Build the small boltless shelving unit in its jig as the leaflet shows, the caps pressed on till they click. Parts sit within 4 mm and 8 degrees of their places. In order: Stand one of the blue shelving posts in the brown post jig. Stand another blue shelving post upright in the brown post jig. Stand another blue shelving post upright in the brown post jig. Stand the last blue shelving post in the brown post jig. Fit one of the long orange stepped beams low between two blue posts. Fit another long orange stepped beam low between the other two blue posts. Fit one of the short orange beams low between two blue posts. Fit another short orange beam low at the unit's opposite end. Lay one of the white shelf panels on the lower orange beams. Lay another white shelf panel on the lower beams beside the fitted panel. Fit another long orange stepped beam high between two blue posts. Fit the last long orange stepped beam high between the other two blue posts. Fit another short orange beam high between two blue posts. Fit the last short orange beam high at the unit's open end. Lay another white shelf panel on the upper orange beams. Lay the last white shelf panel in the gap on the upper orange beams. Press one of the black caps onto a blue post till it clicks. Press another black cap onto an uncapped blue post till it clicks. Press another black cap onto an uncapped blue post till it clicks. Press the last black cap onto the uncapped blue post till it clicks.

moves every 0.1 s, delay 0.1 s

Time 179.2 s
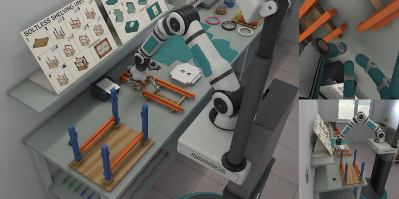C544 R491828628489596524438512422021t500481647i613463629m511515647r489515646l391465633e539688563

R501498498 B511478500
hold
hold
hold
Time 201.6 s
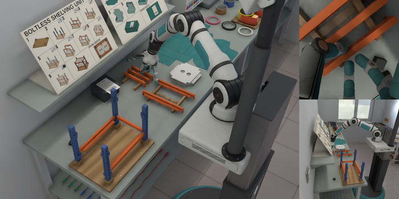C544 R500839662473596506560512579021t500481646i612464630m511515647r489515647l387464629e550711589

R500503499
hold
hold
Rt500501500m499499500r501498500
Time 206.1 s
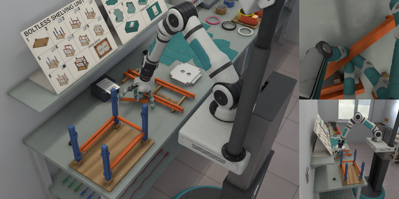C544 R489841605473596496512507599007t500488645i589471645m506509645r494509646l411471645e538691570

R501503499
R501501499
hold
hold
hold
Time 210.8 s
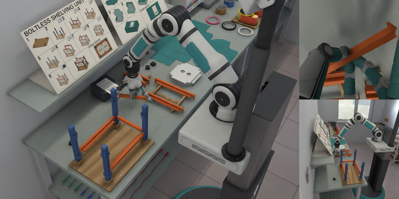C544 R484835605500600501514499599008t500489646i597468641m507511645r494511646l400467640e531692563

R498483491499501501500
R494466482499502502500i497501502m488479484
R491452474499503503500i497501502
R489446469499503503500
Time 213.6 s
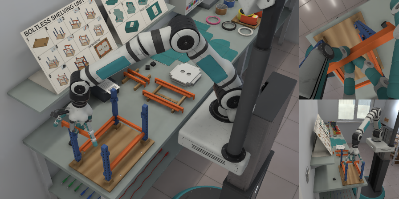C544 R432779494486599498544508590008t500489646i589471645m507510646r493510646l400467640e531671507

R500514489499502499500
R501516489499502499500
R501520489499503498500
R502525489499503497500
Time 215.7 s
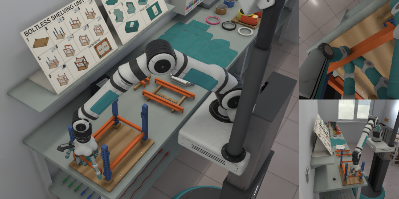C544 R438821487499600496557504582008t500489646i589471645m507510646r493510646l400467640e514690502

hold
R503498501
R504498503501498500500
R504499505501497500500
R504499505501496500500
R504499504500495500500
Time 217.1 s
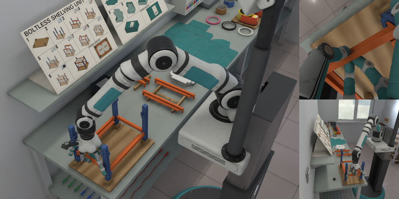C544 R441821491499600497556503583008t500489646i589471645m507510645r493510646l400467640e515687504

R502504501m492478485r509476483
R502505500
R501504500
R501504500
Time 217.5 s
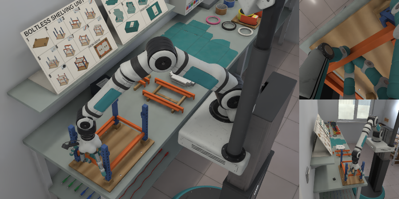C544 R442823492499600497557503582008t500489646i589471645m507510646r493510646l400467640e514689504

R502505500
R502505500
R502504500
R501504501
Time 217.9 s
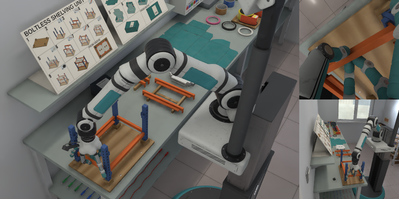C544 R442825492499600497557503582008t500489646i589471645m507510646r493510646l400467640e513690504

R501504501
R501503500
R502501500
hold
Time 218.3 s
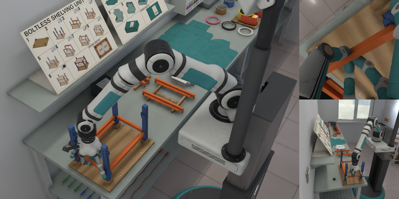C544 R441827492499600497557503582008t500489646i589471645m507510645r493510646l400467640e513691504

hold
Rt500521486m493485491r508483489
Rt500506496m498495497r502494497
Rt500499500m501500500r499500500
Rm501500500r499500500
Rt500500499m501501500r499501500
Rt500500499
Rt500498499m502502499r498502499
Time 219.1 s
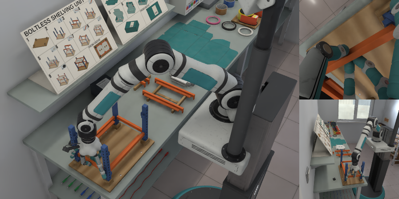C544 R442827492499600497557503582013t500486646i589471645m508512646r492512647l400467640e513691504

Rt500493500i509497495m504505500r496505500l495499496
Rt500493500i516495491m505506500r495505500l491497493
Rt500496500i516495490m503504501r497503500l490497492
Rt500499500i514495490m501501501r499501500l492497493
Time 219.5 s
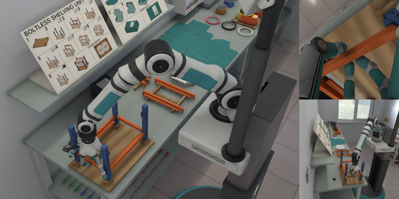C544 R442827492499600497557503582025t500479646i602467638m512517646r488516646l393465635e513691504

R501497500i509497492m500499501l495498495
R501494500i507498494
R501489500
R501484499l497499498
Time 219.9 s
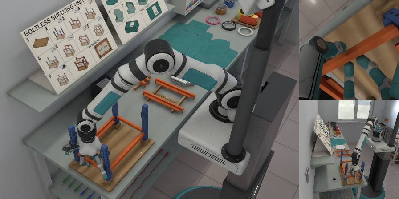C544 R442826492499600497557503582025t500480646i611464630m512517647r488516646l392464633e513691504

R497473495501500499500i501499499
R495468492501500498500l496499496
R496477494
hold
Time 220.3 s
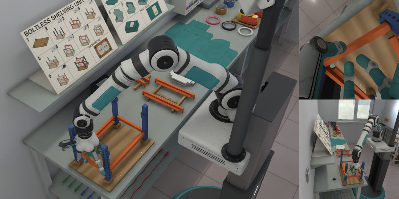C544 R440815489501600498557501582025t500480646i612463629m512516647r488516646l388464630e517686503

hold
hold
R502499500
hold
R502499499
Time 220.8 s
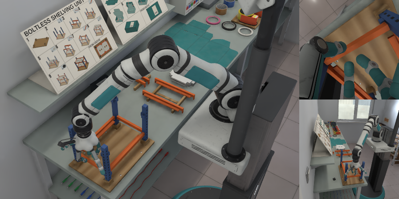C544 R440815489501600498557501582025t500480646i612463629m512516647r488516646l387463629e517686503

hold
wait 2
Rt500496502m502504502r497503502
Rt500478507m513518506r487518507
Rt500457506m528538505r473537506
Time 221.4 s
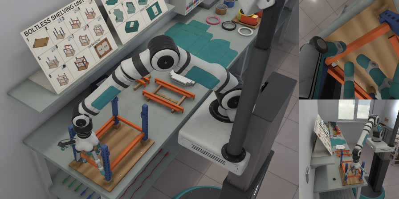C544 R440815489501600498557501582036t500473649i612463629m515521649r485521649l387463629e517686503

Rt500447501m532544501r466547500
Rt500453494m529540494r471540494
Rt500470493m518525493r482525493
Rt500485495
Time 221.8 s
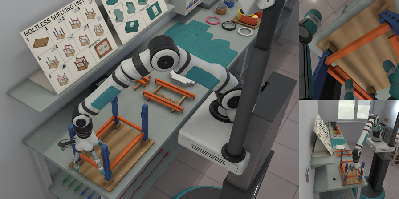C544 R440815489501600498557501582152t500416648i612463629m549567649r451568649l387463629e517686503

Rt500494498
hold
hold
R501497500t500501500
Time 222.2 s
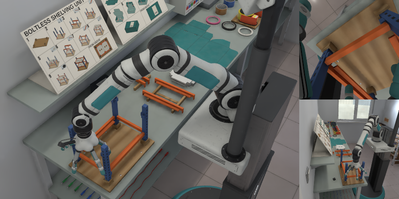C544 R440815489501600498557501582158t500409646i612463629m552572647r448572647l387463629e517686503

R498483500500500499500t500509500m498497500r502497500
R495468500500500498500t500512500m496494500r504494500
R493457502499500498500t500512500m494492500r506492500
R494454506498501497500t500509500m494491500r506492500
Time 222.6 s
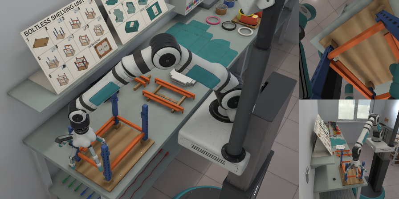C544 R438804489503600497557500582146t500421647i612463629m548566647r452566647l387463629e519683504

R497455512497502497500t500507500m494491500r506492500
R503461518496503497500t500505500m493491500r506492500
R510469523496504498500t500504500m493491500r506491500
R516476528496503498500t500505500m493491500r506491500
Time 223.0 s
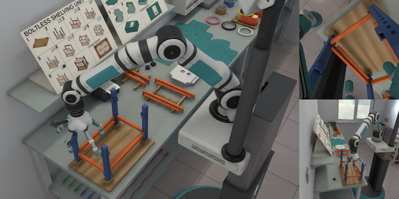C544 R438787496507599492561502579124t500429647i612463629m540555647r459556647l387463629e524677509

R521483530497502499500t500506500m493491500r506491500
R525489532497502499500t500507500m493491500r507491500
R530494535498502500500t500508500m493491500r507491500
R533496539498502500500t500508500m493490500r507491500
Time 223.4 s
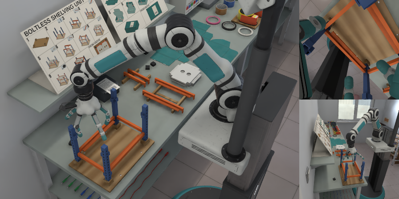C544 R448782510507599487563505577101t500437647i612463629m532545647r466546647l387463629e532670516

R537498542498502500500t500508500m493490499r507491500
R539499546499502500500t500508500m493490495r507491497
R540500549499502501500t500509500m493490491r507490493
R540500551t500510500m495493492r507490490
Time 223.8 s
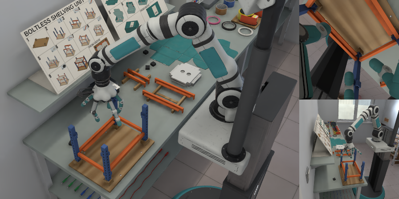C544 R463782529506599484566508575074t500447647i612463629m524532642r475534644l387463629e543664523

R538501553498500500500t500511498m497496494r503495494
R536502554498500500500t500511494m498497495r503497494
R534505555498499500500t500511490r502498495
R534507555r502498496
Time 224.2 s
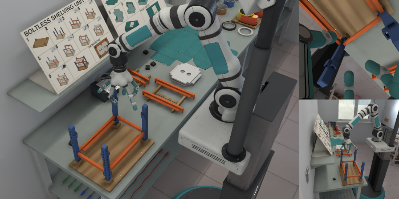C544 R478784552505598481565511575055t500461641i612463629m520527635r480528635l387463629e550661530

R536512553499498500500t500504495
R537517550500498501500t500503497
R537521549502498501500t500503500i499501501m498497498r502497498l501501501
R537524548t500499501i501500500m500500499r500500501l499500500
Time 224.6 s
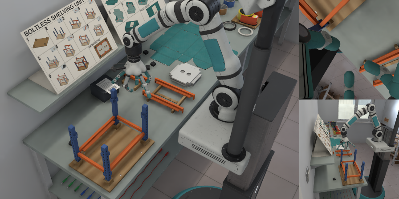C544 R493791574504598480563513576050t500466636i612463629m519526634r481526633l388463629e552663540

R537525547502499501500t500501499r500499500
R536526546503499502500t500501498m501501501r499501501
R537526546503499502500
R537526546503499502500
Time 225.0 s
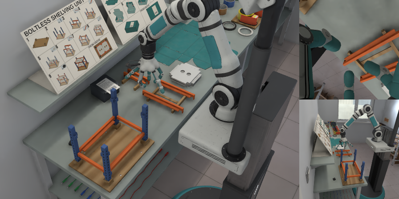C544 R508802595502598482562512578049t500467635i613463629m520527634r481526634l387463629e554667552

R536526546503499501500t500500499
R536526546503499501500
R536526546503499502500
R536526547503499502500
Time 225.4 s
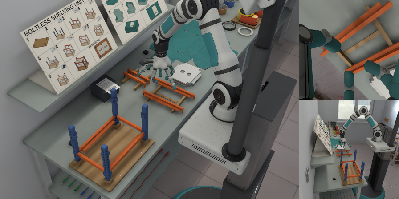C544 R522812612500599485561512579049t500467634i613463629m520527634r481526634l387463629e556673562

R536526546503499501500
R536526546503499501500
R536526546503499501500
R536526545503499502500
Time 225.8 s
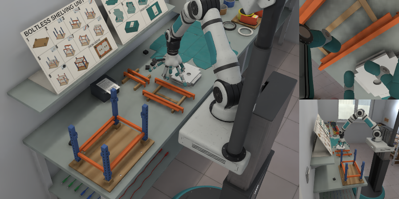C544 R539825635498599488559511580049t500467634i613463629m520527634r481526634l387463629e563686580

R536526545503499502500
R535525544503499501500
R529521537503499501500
R521515527
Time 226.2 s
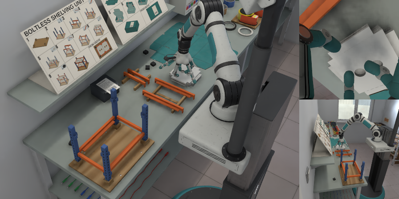C544 R553836654495599491557510581050t500467634i613463629m520527634r481526634l387463629e570699591

R511507514
hold
R500499499501500500500
hold
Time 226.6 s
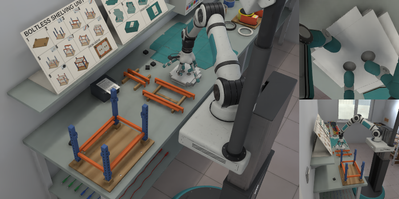C544 R556838658495600492557509581050t500467634i613463629m520527634r481526634l387463629e572703593

R500500499
R500505499501500500500
R499511499
R499512498
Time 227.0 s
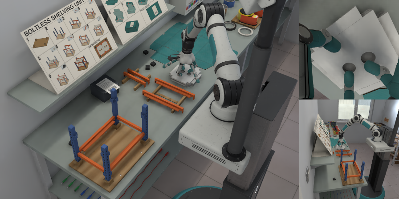C544 R556841658495600493557509582050t500467634i613463629m520527634r481526634l387463629e571704593

R500509499t500501499m499499499r501499499
R501505499t500505499m497496499r503496499
R501502499t500508499m495493499r505494499
R501500500t500510499m494491499r506492499
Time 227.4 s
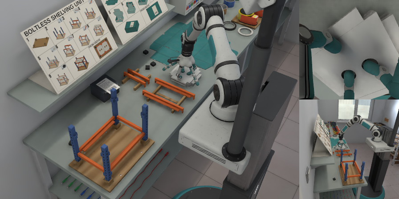C544 R556844658495600493557509582044t500470633i613463629m518525633r482524633l387463629e571706594

Rt500507500m493491499r507491499
R501500500t500506501m496496500r503496500
R501500500t500505500m499501499r500501499
R502501500t500499500m497500499r502500499
